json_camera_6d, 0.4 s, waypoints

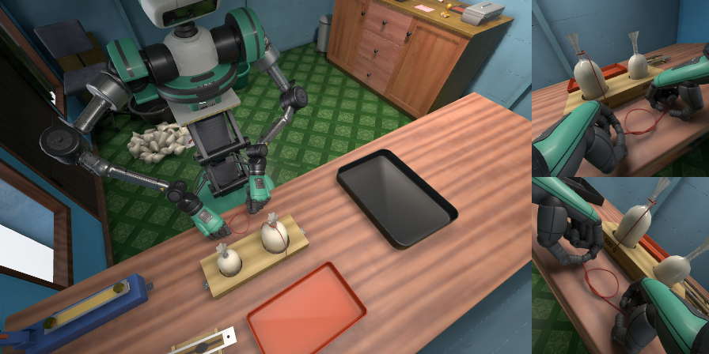R -158 192 870, 15 57 81, 77 45 -46, 3, tips 17 34 105, 18 61 108, 6 43 74, -10 40 66, -22 39 59. L -61 125 888, -28 79 54, -37 -61 70, 0, tips 18 -40 107, 19 -51 108, 7 -45 63, -10 -43 56, -22 -42 51. Base. Camera 796, -5 -60 -80
{"right": {"position": [-0.158, 0.192, 0.870], "rotation": [0.624, -0.687, 0.373, 0.768, 0.448, -0.458], "gripper": 0.003, "thumb": [0.017, 0.034, 0.105], "index": [0.018, 0.061, 0.108], "middle": [0.006, 0.043, 0.074], "ring": [-0.010, 0.040, 0.066], "little": [-0.022, 0.039, 0.059]}, "left": {"position": [-0.061, 0.125, 0.888], "rotation": [-0.886, 0.007, -0.464, -0.371, -0.612, 0.698], "gripper": 0.000, "thumb": [0.018, -0.040, 0.107], "index": [0.019, -0.051, 0.108], "middle": [0.007, -0.045, 0.063], "ring": [-0.010, -0.043, 0.056], "little": [-0.022, -0.042, 0.051]}, "base": [0.000, 0.000, 0.000]}

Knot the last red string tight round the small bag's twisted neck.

{"right": {"position": [-0.158, 0.193, 0.871], "rotation": [0.624, -0.687, 0.372, 0.767, 0.450, -0.457], "gripper": 0.000, "thumb": [0.017, 0.037, 0.106], "index": [0.018, 0.055, 0.108], "middle": [0.006, 0.043, 0.074], "ring": [-0.010, 0.040, 0.066], "little": [-0.021, 0.039, 0.059]}, "left": {"position": [-0.061, 0.126, 0.889], "rotation": [-0.886, 0.008, -0.465, -0.371, -0.613, 0.698], "gripper": 0.000, "thumb": [0.019, -0.049, 0.101], "index": [0.021, -0.042, 0.102], "middle": [0.007, -0.045, 0.063], "ring": [-0.010, -0.044, 0.056], "little": [-0.021, -0.042, 0.051]}, "base": [0.000, 0.000, 0.000]}
